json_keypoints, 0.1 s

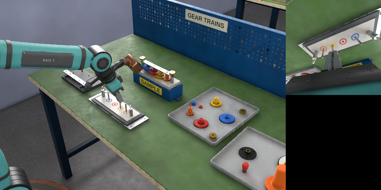R 481 -282 71, 27 -18 -95, 56 83 0, 4. Camera -459 -861 834, 74 37 -56, 42 -91 -5
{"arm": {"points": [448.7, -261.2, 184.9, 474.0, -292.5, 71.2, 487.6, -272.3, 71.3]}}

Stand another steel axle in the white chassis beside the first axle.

{"arm": {"points": [448.6, -261.3, 178.8, 475.1, -291.0, 65.1, 486.5, -274.1, 65.1]}}
